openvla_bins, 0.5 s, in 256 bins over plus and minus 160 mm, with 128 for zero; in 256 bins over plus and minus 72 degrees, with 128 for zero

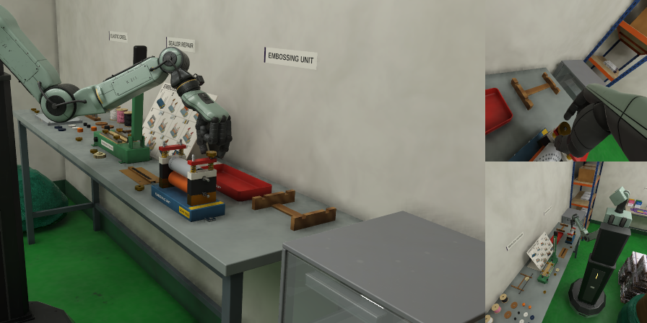R -82 -33 1435, -4 96 27, 82 18 -54, 22, tips 19 27 149, 20 85 150, 8 52 89, -13 49 79. Base. Camera 534, 3 -96 -26

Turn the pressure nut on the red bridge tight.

114 128 126 128 128 128 49 128 128 128 128 128 128 128 128 128 128 128 128 128 128 128
